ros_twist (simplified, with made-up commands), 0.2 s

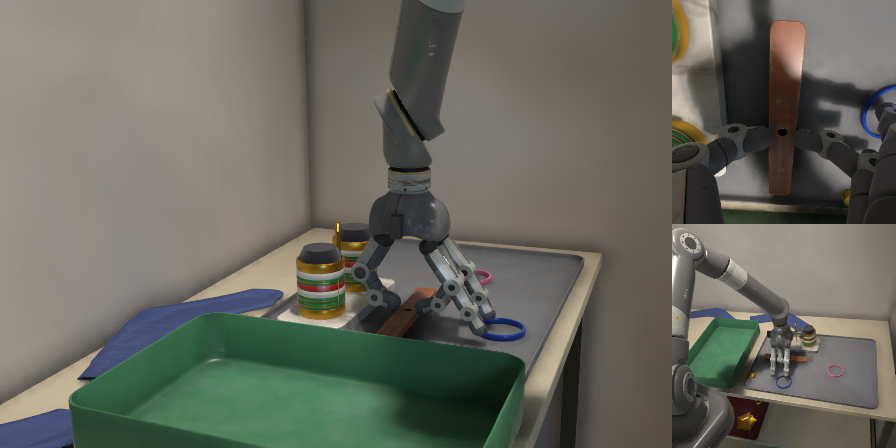R 573 -2 32, 0 0 -100, -96 -28 0, 22, tips 0 -25 158, 30 106 171, 0 20 160, -30 107 171. Camera -20 888 433, 61 -75 -25, -78 -63 -2

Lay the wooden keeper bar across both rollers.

twist: {linear: {x: 0.003, y: 0.000, z: 0.039}, angular: {x: 0.00, y: 0.00, z: 0.00}}
gripper: {position: 0.007}
thumb: {thumb_x: 0.000, thumb_y: 0.000, thumb_z: 0.000}
index: {index_x: 0.000, index_y: -0.021, index_z: 0.012}
middle: {middle_x: 0.000, middle_y: 0.000, middle_z: 0.000}
ring: {ring_x: 0.000, ring_y: -0.006, ring_z: 0.005}
